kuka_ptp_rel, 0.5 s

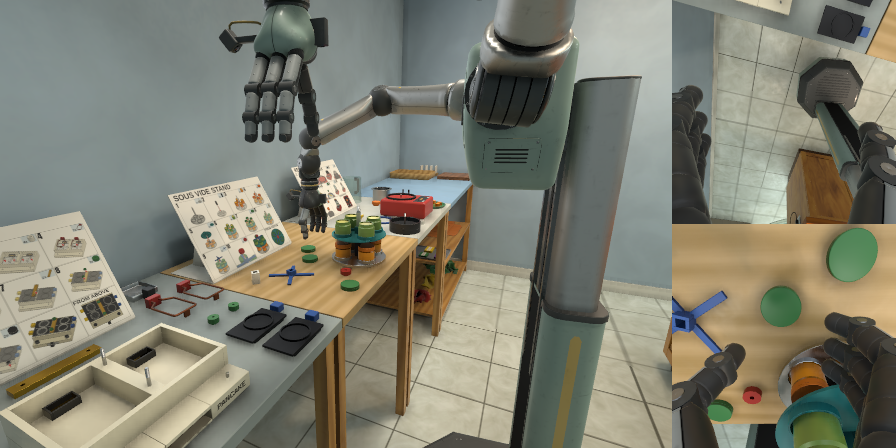R joints 97 27 -121 78 -64 12 -121, 605 -209 109, 0 1 -100, -11 -99 -1, 68, tips 0 -43 145, 23 42 147, 0 42 147, -23 41 147. L joints 8 137 6 119 -76 47 -145, 367 424 461, 0 0 -100, 0 -100 0, 126, tips 0 76 145, 23 -74 147, 0 -74 147, -23 -74 147. Torso joints 859. Base. Camera 149 901 466, 30 -91 -27, -95 -31 -2

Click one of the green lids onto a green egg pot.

R: PTP_REL {A1 -2.99, A2 -1.45, A3 -0.43, A4 -3.35, A5 2.02, A6 -0.86, A7 0.64}
R: GRIP(67.2)
